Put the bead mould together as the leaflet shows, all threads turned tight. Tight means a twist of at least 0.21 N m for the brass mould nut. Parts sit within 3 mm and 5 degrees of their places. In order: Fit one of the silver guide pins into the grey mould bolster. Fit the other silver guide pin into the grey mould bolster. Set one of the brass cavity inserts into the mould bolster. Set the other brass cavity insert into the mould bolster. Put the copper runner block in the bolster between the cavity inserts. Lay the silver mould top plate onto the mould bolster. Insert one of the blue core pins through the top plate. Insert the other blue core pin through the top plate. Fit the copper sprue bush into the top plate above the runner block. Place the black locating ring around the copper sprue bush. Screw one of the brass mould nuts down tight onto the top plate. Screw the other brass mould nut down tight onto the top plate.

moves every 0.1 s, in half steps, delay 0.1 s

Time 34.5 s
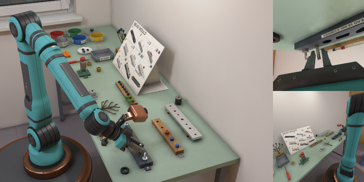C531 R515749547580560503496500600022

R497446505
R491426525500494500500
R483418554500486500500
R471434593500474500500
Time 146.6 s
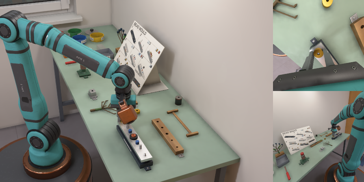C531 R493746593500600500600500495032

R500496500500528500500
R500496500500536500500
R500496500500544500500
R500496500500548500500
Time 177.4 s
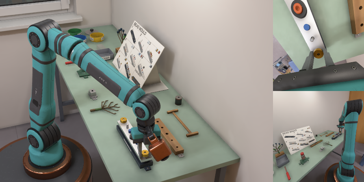C531 R516746535500600500600500502031

R498496501500658500500
R498496501500634500500
R498496501500604500500
R498496501501576502500
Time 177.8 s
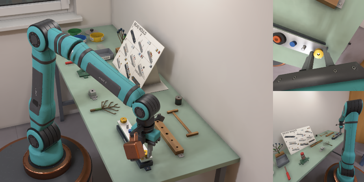C531 R517746535501600500575500434031

R498496501501560502500
R498496501501554502500
R498496501500552500500
R498496501500574500500
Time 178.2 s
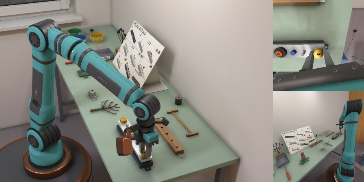C531 R517746535500600501551500414031

R498496501500604500500
R498496501500634500500
R498496501500648500500
R498496501501624502500
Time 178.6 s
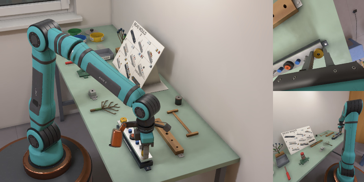C531 R517746535500600500494500400031

R498496501501580502500
hold
R498496501500514500500
hold
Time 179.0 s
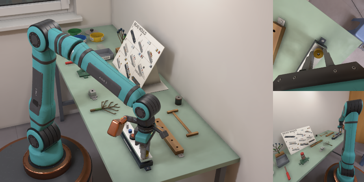C531 R517746535500600501460500408031

hold
hold
R498496501500454500508
R498496501500406500500
R497496502500366500500
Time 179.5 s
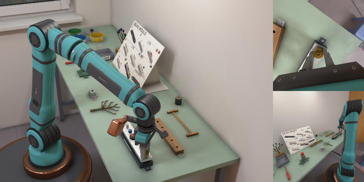C531 R517746535500600501468500405039

R497496502499348498500
R497496502499344498500
R498496501499340498500
R498498501500340500500
